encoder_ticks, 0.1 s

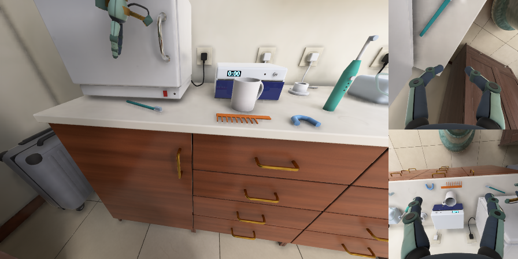R joints 152 25 -111 87 139 -99 -34, 352 -66 1187, 0 0 -100, 0 100 0, 83, tips 0 -50 96, 0 49 97. L joints 125 39 -125 90 98 -89 67, 453 236 971, 0 34 -94, -92 -37 -13, 29, tips 0 22 97, 0 -19 97. Torso joints 329. Camera 125 12 978, 84 11 -53, 13 -99 0
3774,2331,782,3036,3627,917,1664,83,0,-50,96,0,49,97,3468,2488,624,3074,3164,1040,2809,29,0,22,97,0,-19,97,329

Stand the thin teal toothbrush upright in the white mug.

3774,2331,782,3035,3627,917,1664,83,0,-49,96,0,49,97,3400,2469,638,3080,3069,1071,2675,12,0,12,94,0,-4,92,329
